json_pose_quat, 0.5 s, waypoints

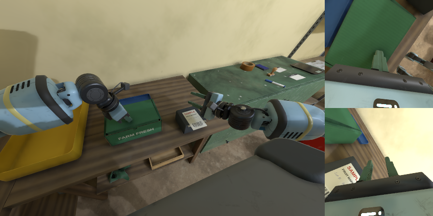R 518 -302 161, 92 34 -21, 33 -33 88, 36. L 530 10 121, 11 -31 -94, -95 -33 -1, 0. Base. Head -20 46. Camera 193 -28 504, 65 -24 -72, -34 -94 0
{"right": {"position": [0.518, -0.302, 0.161], "rotation": [0.237, 0.574, 0.526, 0.581], "gripper": 0.036}, "left": {"position": [0.530, 0.010, 0.121], "rotation": [0.095, 0.802, -0.573, 0.138], "gripper": 0.000}, "base": [0.000, 0.000, 0.000], "head": [-0.352, 0.799]}

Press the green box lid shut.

{"right": {"position": [0.434, -0.332, 0.146], "rotation": [0.281, 0.461, 0.598, 0.593]}, "left": {"position": [0.528, 0.010, 0.099], "rotation": [0.094, 0.802, -0.573, 0.139]}}
